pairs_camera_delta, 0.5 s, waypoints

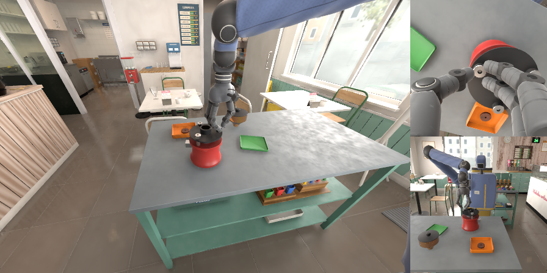R 65 -54 600, 0 82 57, -87 28 -40, 13, tips 0 -19 177, 15 17 178, -15 17 178. Camera 1335, 0 -82 -57

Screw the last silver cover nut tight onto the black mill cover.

position x=-3 y=-1 z=+2 rotation rx=-0.4 ry=-43.6 rz=-30.0 thumb thumb_x=+0 thumb_y=+0 thumb_z=+0 index index_x=+0 index_y=-1 index_z=+0 middle middle_x=+0 middle_y=+0 middle_z=+0
